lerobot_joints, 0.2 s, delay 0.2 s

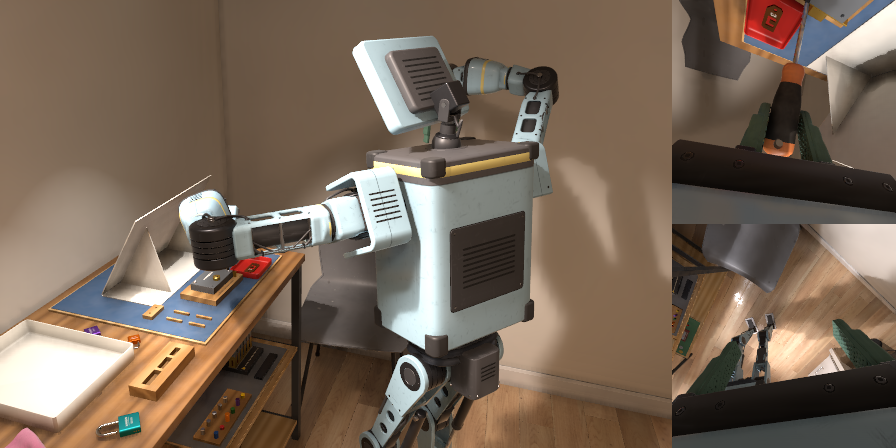R joints -15 137 32 92 131 -87 24, 435 -362 1260, 0 0 -100, 0 -100 0, 110. L joints 68 85 -65 108 -74 32 -25, 498 397 1071, 66 -47 -59, 57 82 -1, 33. Torso joints 506. Base. Camera -920 921 1728, 77 -50 -40, -53 -85 3
{"right_j1.pos": -14.8, "right_j2.pos": 136.6, "right_j3.pos": 32.1, "right_j4.pos": 92.3, "right_j5.pos": 131.0, "right_j6.pos": -86.6, "right_j7.pos": 24.4, "right_grip.pos": 100, "left_j1.pos": 68.2, "left_j2.pos": 85.3, "left_j3.pos": -65.4, "left_j4.pos": 107.8, "left_j5.pos": -74.3, "left_j6.pos": 31.9, "left_j7.pos": -24.7, "left_grip.pos": 30, "t1.pos": 505.8, "forward.pos": 0.0, "left.pos": 0.0, "turn_left.pos": 0.0}

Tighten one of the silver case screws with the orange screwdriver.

{"right_j1.pos": -14.8, "right_j2.pos": 136.7, "right_j3.pos": 32.1, "right_j4.pos": 92.3, "right_j5.pos": 131.1, "right_j6.pos": -86.6, "right_j7.pos": 24.4, "right_grip.pos": 100, "left_j1.pos": 67.1, "left_j2.pos": 81.5, "left_j3.pos": -62.4, "left_j4.pos": 98.1, "left_j5.pos": -55.7, "left_j6.pos": 43.6, "left_j7.pos": -51.1, "left_grip.pos": 1, "t1.pos": 505.4, "forward.pos": 0.0, "left.pos": 0.0, "turn_left.pos": 0.0}
